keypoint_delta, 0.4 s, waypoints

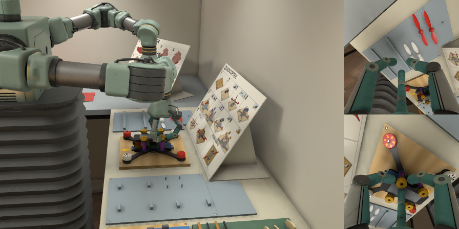R -27 514 1075, 0 100 0, -99 0 -10, 29, tips 0 -23 133, 19 11 132, -20 11 132. L -87 442 1401, 0 100 0, 100 0 7, 25, tips 0 21 147, 18 -10 147, -18 -10 146. Base. Camera 572, 1 37 93, 100 -2 0

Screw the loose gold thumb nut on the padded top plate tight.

R500499499467501538534501464t500500500i500500500m500500500 L500500500505500500496500500t500500500i500500499m500500500 B500500500
